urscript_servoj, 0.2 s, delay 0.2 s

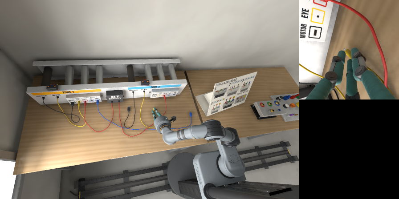R joints 1 -85 44 99 -91 67 -32, 497 404 25, 81 5 -58, -24 -88 -41, 15. Torso joints 654. Base. Camera 119 667 1004, 43 -21 -88, -15 -98 16
servoj([0.0126, -1.4802, 0.7712, 1.7298, -1.5940, 1.1627, -0.5669])
rq_move(224)
set_torso([0.654])
set_base([0.000, 0.000, 0.0000])

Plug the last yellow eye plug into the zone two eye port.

servoj([0.0465, -1.4679, 0.6335, 1.7888, -1.5654, 1.1685, -0.6660])
rq_move(255)
